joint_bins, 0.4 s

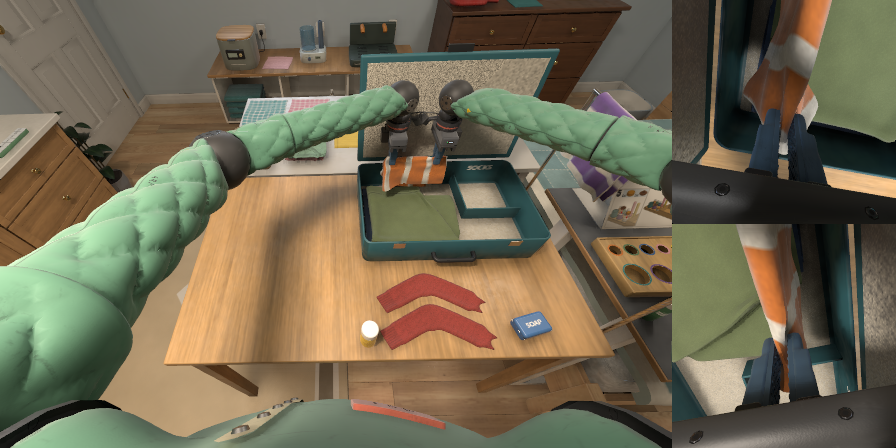R joints 73 45 -86 83 -102 81 128, 882 -346 991, 0 1 -100, 100 2 0, 9. L joints 70 3 -80 63 68 -87 -30, 881 -203 993, 0 0 -100, -100 -1 0, 9. Torso joints 867. Base. Head 0 52. Camera 141 -37 1621, 61 2 -79, 0 -100 -2

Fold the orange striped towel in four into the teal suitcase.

128 128 128 129 128 128 128 11 128 128 128 129 128 128 128 14 128 128 128 128 128 128
